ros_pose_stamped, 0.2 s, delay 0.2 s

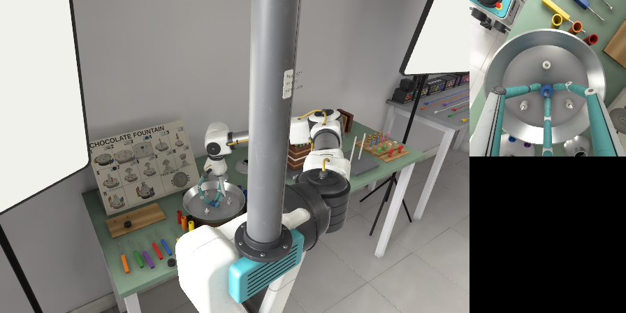R 571 -297 75, 2 7 -100, 100 -4 2, 29, tips 0 -23 199, 17 10 199, -18 10 198. Base. Camera -288 255 907, 68 -52 -52, -60 -80 1
pose: {position: {x: 0.5706, y: -0.2968, z: 0.0747}, orientation: {x: -0.719, y: -0.694, z: -0.032, w: 0.019}}
gripper: {position: 0.0289}
thumb: {thumb_x: 0.0000, thumb_y: -0.0226, thumb_z: 0.1985}
index: {index_x: 0.0173, index_y: 0.0095, index_z: 0.1985}
middle: {middle_x: -0.0177, middle_y: 0.0098, middle_z: 0.1984}
base: {forward: 0.0000, left: 0.0000, turn_left: 0.000}

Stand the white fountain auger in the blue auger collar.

pose: {position: {x: 0.5707, y: -0.2976, z: 0.0832}, orientation: {x: -0.719, y: -0.694, z: -0.032, w: 0.019}}
gripper: {position: 0.0506}
thumb: {thumb_x: 0.0000, thumb_y: -0.0342, thumb_z: 0.1997}
index: {index_x: 0.0292, index_y: 0.0167, index_z: 0.1997}
middle: {middle_x: -0.0295, middle_y: 0.0170, middle_z: 0.1996}
base: {forward: 0.0000, left: 0.0001, turn_left: 0.000}
